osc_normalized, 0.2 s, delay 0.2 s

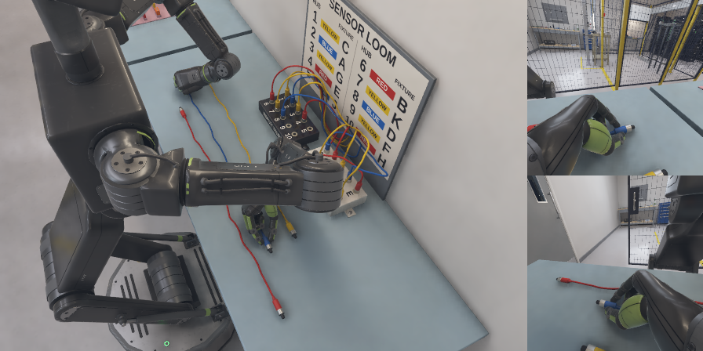R 276 -250 12, -8 -67 -74, -100 4 8, 1, tips 19 35 124, 16 58 125, 6 44 69, -10 40 61, -21 40 55. L 275 410 13, -5 67 -74, 100 -1 -8, 2, tips 19 -34 124, 16 -57 125, 7 -44 69, -9 -40 61, -21 -40 55. Base. Camera 69 -683 896, 26 55 -79, 91 -42 0

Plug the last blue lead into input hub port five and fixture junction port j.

[0.003, 0.019, 0.086, -0.002, -0.013, -0.026, 1.00, 0.000, 0.000, 0.000, 0.000, 0.000, 0.000, 0.000, 0.000, 0.000, 0.000, 0.000, 0.000, 0.000, 0.000, 0.000, 0.009, -0.014, 0.075, -0.010, -0.027, 0.012, 1.00, 0.000, 0.000, 0.000, 0.000, 0.000, 0.000, 0.000, -0.001, -0.011, -0.005, -0.005, -0.014, -0.003, -0.007, -0.006, 0.000, 0.000, 0.000]
